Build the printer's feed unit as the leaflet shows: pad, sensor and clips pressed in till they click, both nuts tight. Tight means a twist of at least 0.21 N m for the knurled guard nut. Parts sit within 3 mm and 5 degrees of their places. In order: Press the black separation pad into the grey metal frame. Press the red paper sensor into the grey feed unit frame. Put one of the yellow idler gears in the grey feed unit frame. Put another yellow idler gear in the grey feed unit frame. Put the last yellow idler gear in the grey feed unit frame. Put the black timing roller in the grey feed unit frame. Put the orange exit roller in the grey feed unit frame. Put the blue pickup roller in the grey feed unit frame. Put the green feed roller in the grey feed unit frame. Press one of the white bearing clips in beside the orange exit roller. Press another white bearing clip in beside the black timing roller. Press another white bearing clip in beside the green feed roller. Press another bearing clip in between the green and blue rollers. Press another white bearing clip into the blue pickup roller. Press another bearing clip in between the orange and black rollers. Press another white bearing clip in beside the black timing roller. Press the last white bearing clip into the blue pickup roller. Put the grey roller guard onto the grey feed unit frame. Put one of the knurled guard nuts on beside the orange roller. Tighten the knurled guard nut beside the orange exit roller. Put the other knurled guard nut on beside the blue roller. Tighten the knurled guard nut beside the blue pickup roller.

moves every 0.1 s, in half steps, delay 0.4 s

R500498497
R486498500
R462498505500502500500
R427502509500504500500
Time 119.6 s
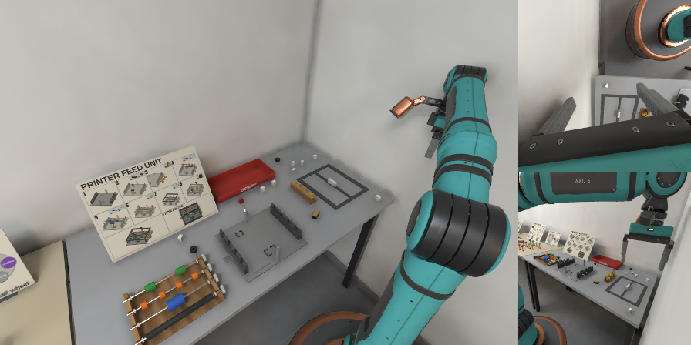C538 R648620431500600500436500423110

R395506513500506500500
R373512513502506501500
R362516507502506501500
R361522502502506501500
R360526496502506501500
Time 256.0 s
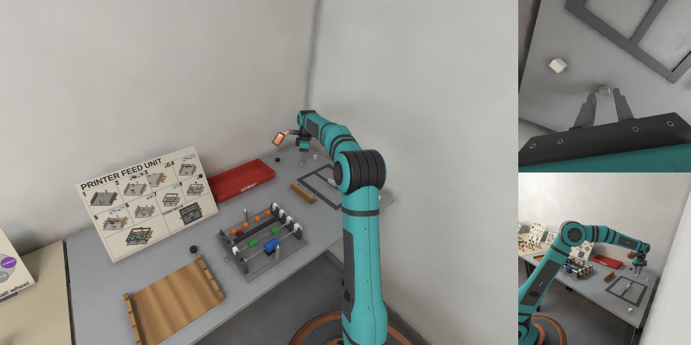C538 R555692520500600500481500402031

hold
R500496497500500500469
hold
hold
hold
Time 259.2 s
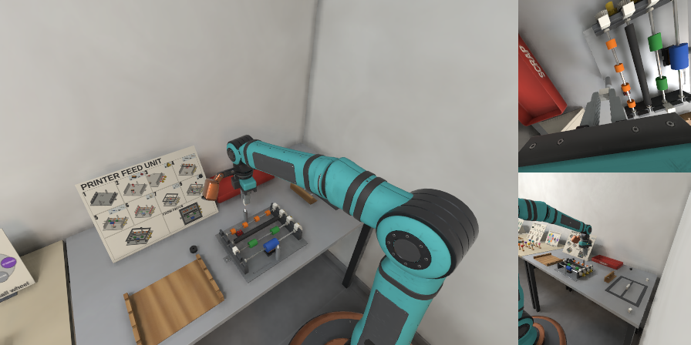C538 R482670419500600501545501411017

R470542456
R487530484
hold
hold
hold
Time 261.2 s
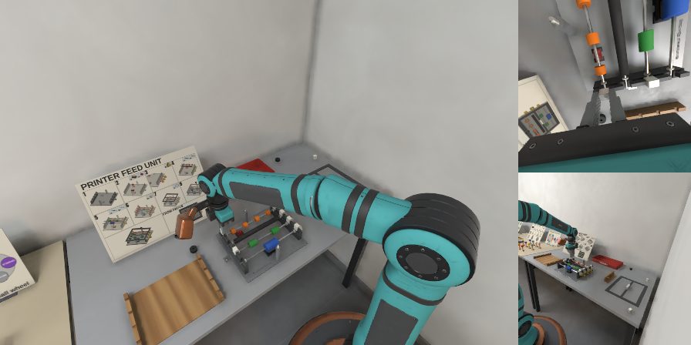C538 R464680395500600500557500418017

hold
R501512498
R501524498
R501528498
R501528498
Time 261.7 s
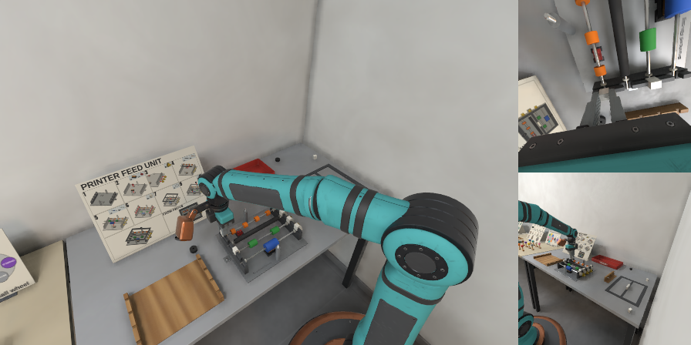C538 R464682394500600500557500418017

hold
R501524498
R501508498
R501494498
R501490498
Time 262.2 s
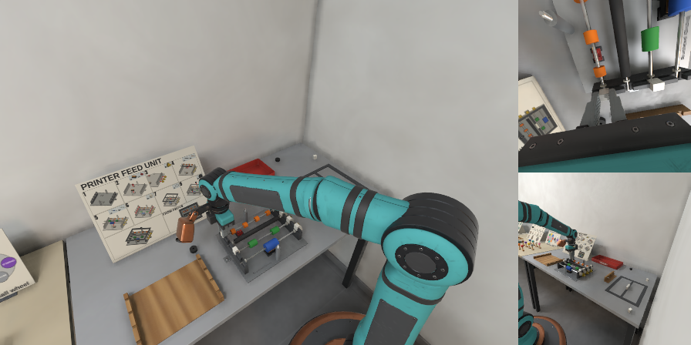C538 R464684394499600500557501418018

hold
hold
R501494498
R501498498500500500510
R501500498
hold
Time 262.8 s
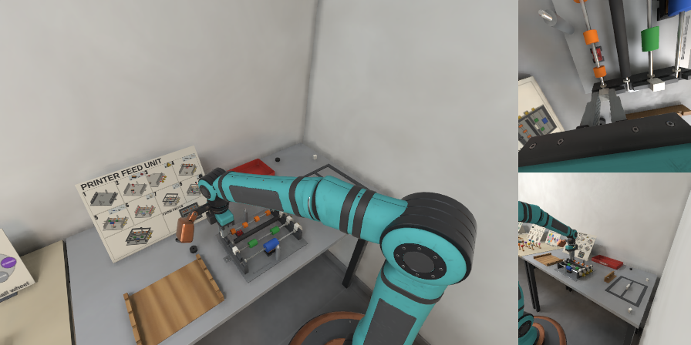C538 R464684394500600500557500418017

hold
hold
hold
R501482498
R503468502
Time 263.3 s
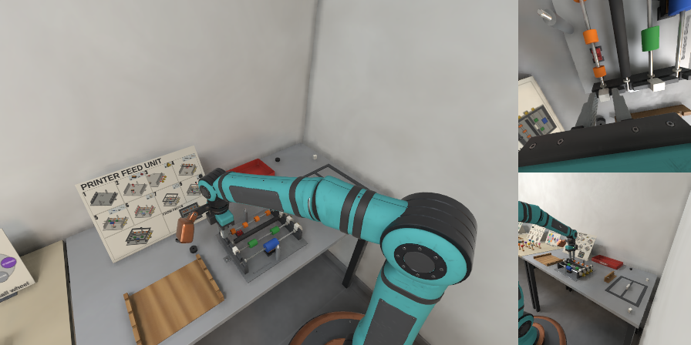C538 R464684394500600500557500418027

R518454523
R538452547501502498500
R562456579503504495500
R578468600505506493500
R589482613506508492500
R593490618507508490500
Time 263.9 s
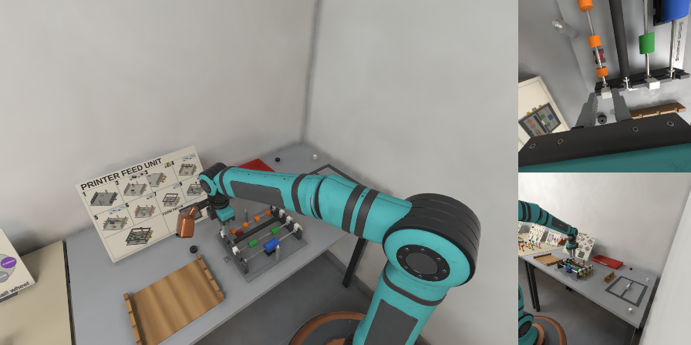C538 R466678397500600500557500418027

R593494618507508487500
R594496619507508487500
R593500618508508489500
R593502618507508490500
R593504618507508490500
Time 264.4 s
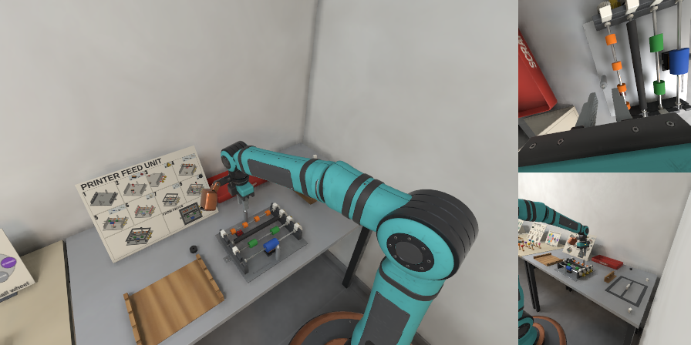C538 R484673421505600503553500415027

R593506618507508487500
R593508618507506487500
R593508618507506487500
R594508616507508490500
R592508615508508489500
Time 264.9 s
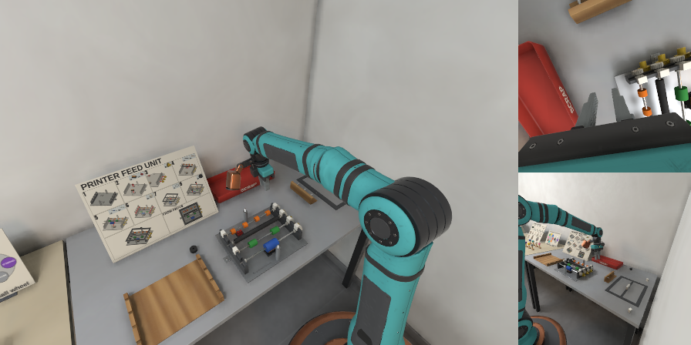C538 R506673449513599507547500412027

R591510617507508487500
R591512617507506487500
R591514617505508489500
R592514615505508489500
R591514617505508489500
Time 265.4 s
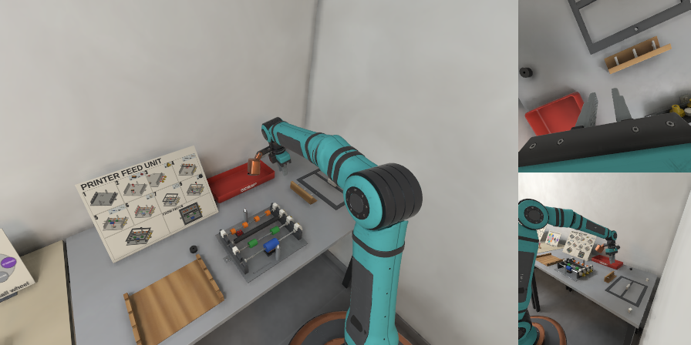C538 R527676476522597510542500409027

R591516617507506487500
R591516617507506487500
R591520614505506489500
R587522609505506489500
R578526597504506491500
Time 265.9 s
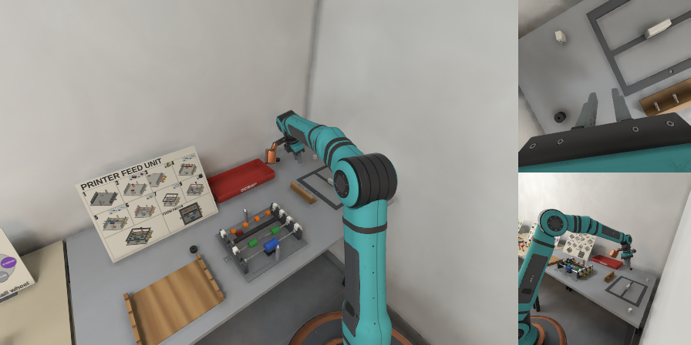C538 R546679501529595511536499407027

R559528572
R540530543
R519520518
hold
R502500501
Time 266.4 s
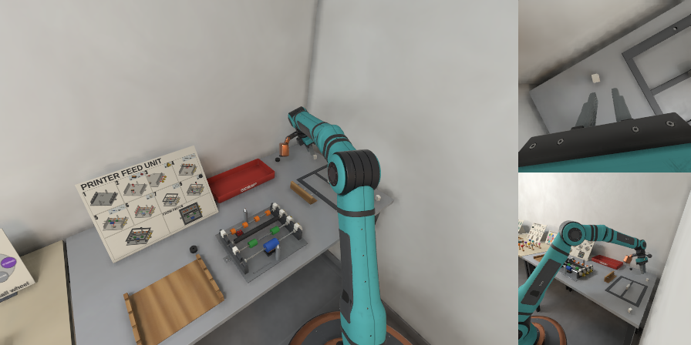C538 R568685529538592512531499405027

hold
hold
R506508499501498498500
R512520501501496498500
R516530502500496500500
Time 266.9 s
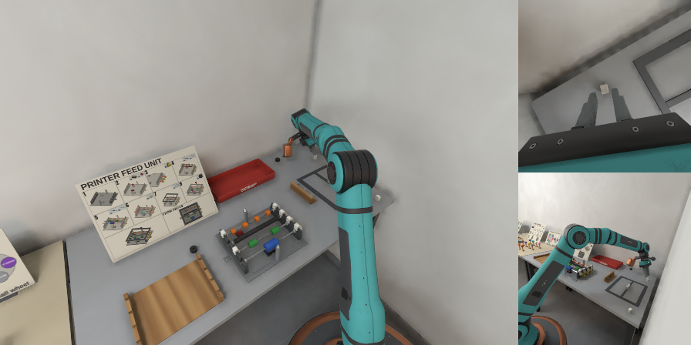C538 R572689533538592512531500405027

R513528502
R509518501
R504508498
hold
hold
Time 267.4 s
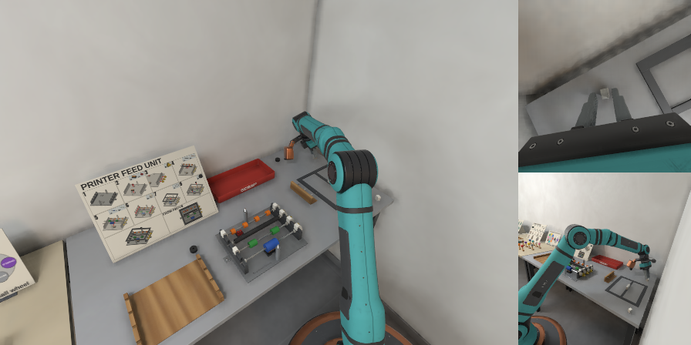C538 R574693533539591513533500405027

hold
R500496500502500501473
hold
hold
R500496497
hold
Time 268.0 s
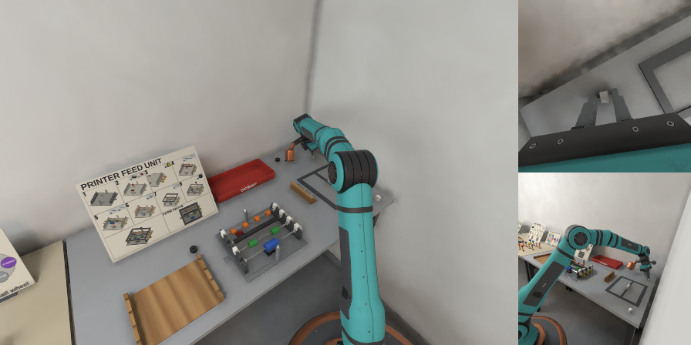C538 R575695534538591513533500406027

hold
hold
hold
R500494497
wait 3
R495478489
R486458478
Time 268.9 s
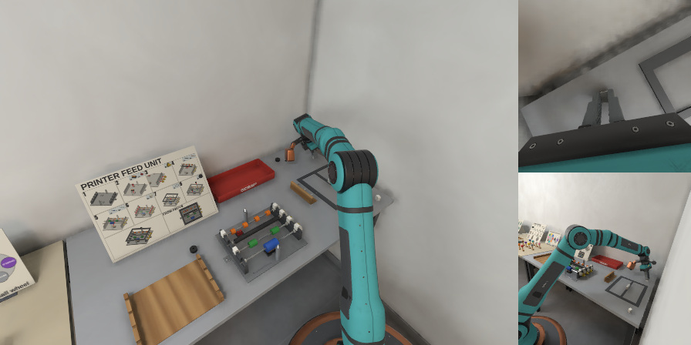C538 R575695534538592513533500406013

R465444446500508500500
R444448416500516500500
R429454393500526500500
R422462383498530499500
R419470379498532499500
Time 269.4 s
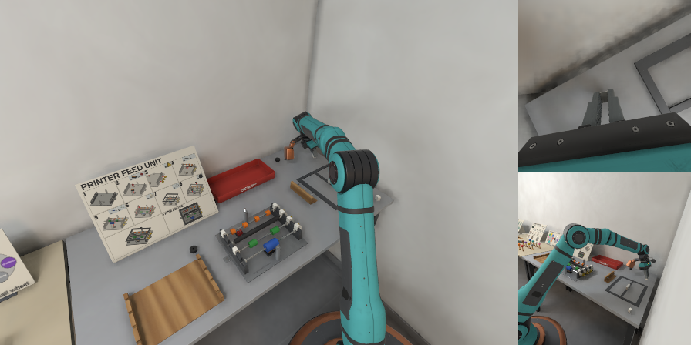C538 R573691531538592514533500405013

R416476376499532502500
R416478374499532502500
R417480375499532502500
R417482375499534502500
R416484376499534502500
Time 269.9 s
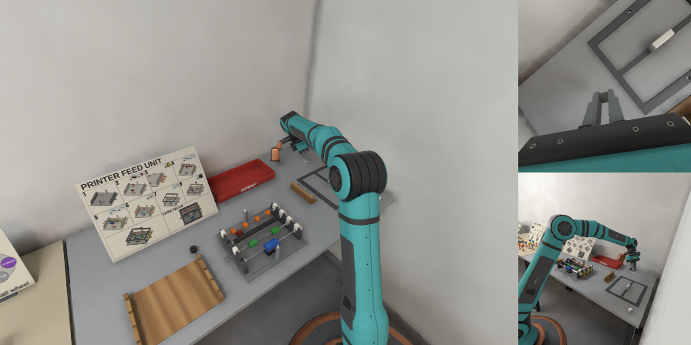C538 R556682507541591505512500401013

R415486375499532502500
R415486375497532500500
R415488375497532500500
R415490375499534502500
R415490375499534502500
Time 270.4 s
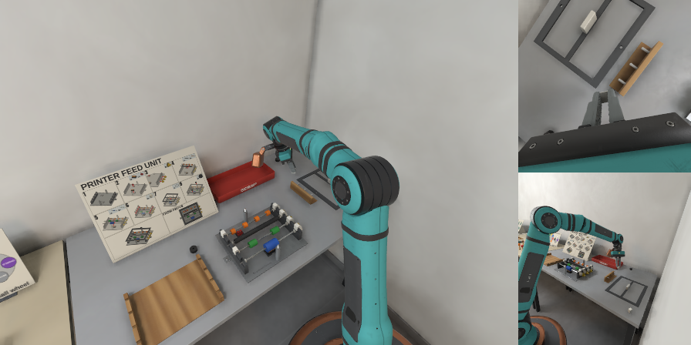C538 R537678478540591495486501401013

R413492374499532502500
R413492374499532502500
R413494374499532502500
R415494375499534502500
R413494377499534502500
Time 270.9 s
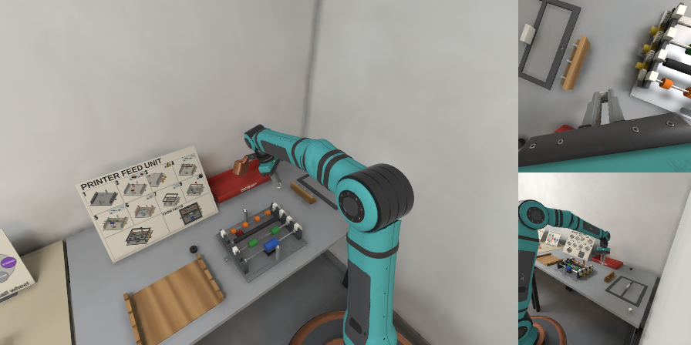C538 R517676450538591485461501408013

R412496376499534502500
R412496376499534502500
R412500376499534502500
R413500377499534502500
R419504383499530502500
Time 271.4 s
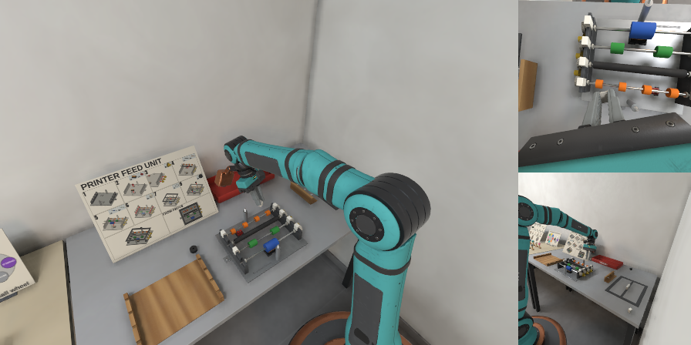C538 R497675421533591476439501421013

R425508395499526502500
R444516423499516502500
R464522450
R483516476
R494506491499502502500
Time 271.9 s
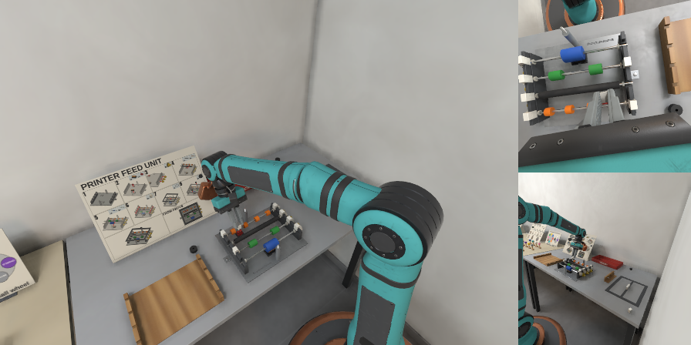C538 R477676393526591469421501439013

hold
R501498498
hold
hold
hold
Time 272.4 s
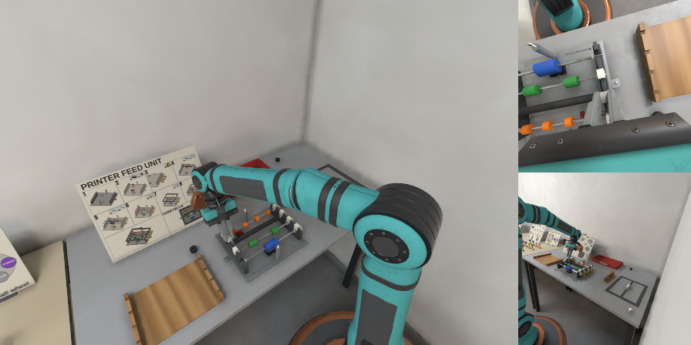C538 R471679385523591467418500443013

R502498501
R502500501
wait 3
R503502500
R503506500
R501508498
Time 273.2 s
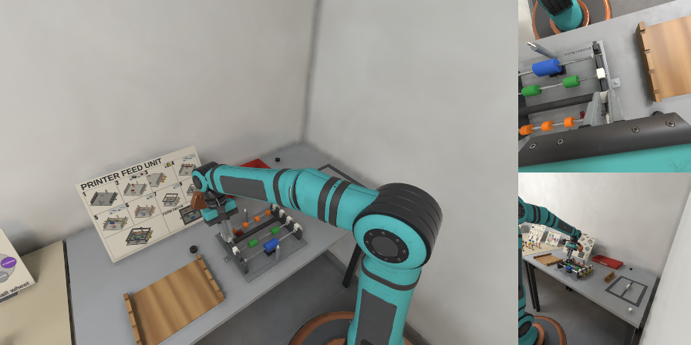C538 R471679385523591467418500443013

R500506500
R500504500
R501504498
hold
hold
hold
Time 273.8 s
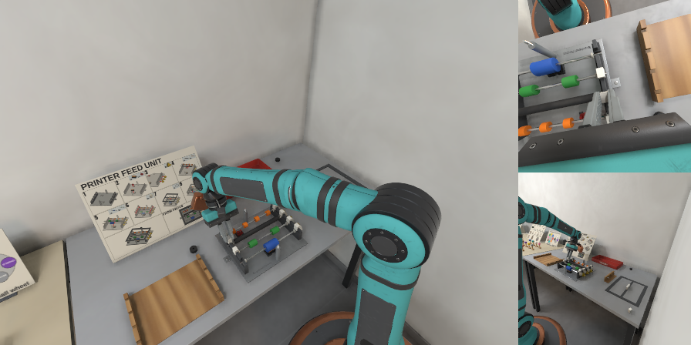C538 R471681385523591467418500443013

hold
hold
R503512500
R503524500
R500528500
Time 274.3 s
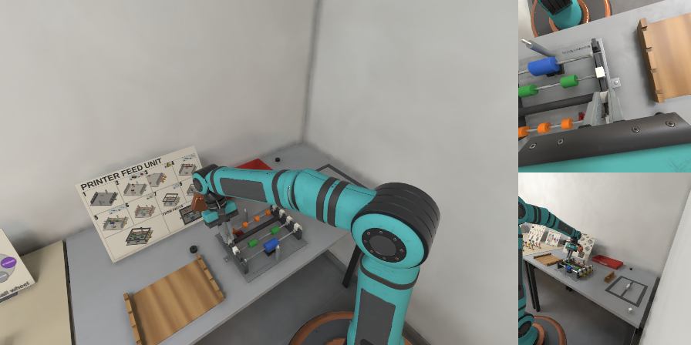C538 R471682385523591467418500443013

R500522500
R500524500
R501520498
R501506498
R503492500
R503490500
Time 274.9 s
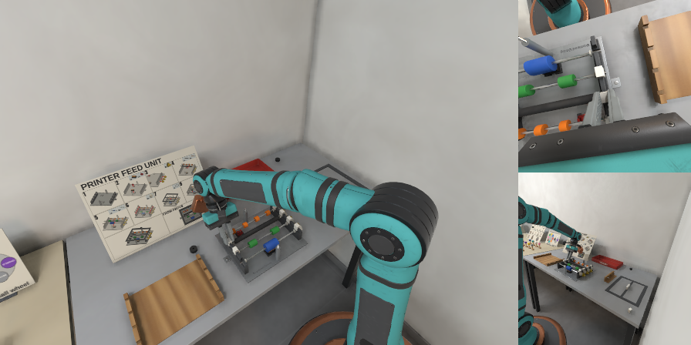C538 R471684385523591466418500443013

hold
hold
R501494498
R501498498500500500510
hold
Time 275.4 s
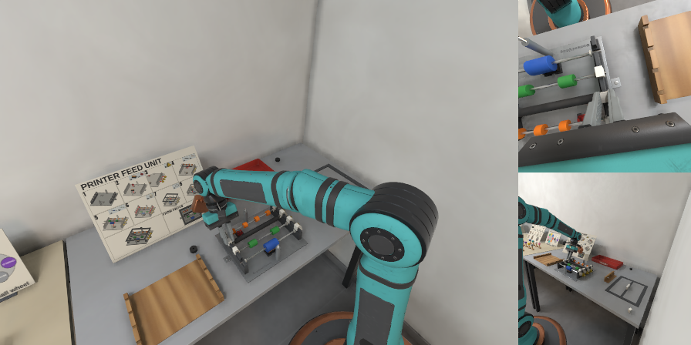C538 R471684385523591467418500443013

hold
hold
hold
hold
R497484505
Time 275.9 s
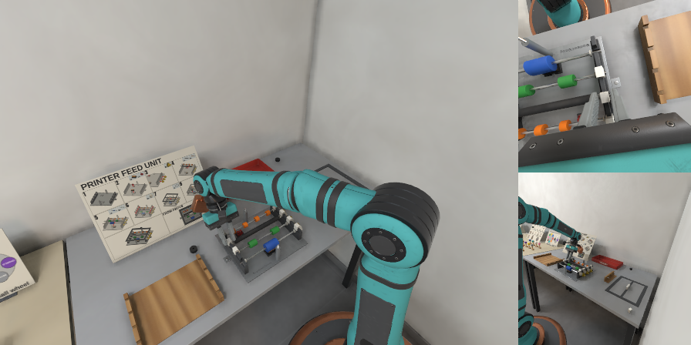C538 R471684385523592467418500443023

R499468512
R523464519
R556470525502502501500
R593478535507504505500
R617484542510504507508
R634488546511506505500
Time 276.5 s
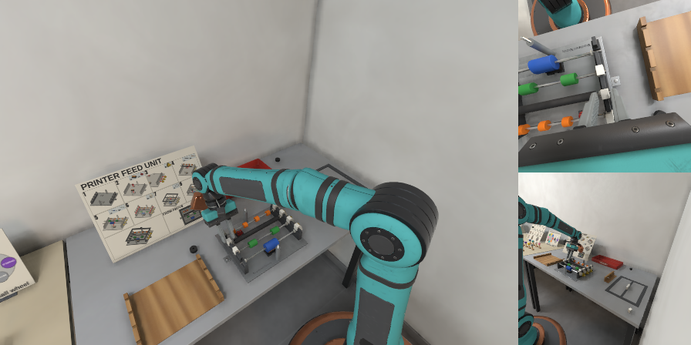C538 R470681386523591467418500443023

R638492547511506505500
R638494547511506505500
R638496547513504507500
R638498547513504507500
R638498547514504505500
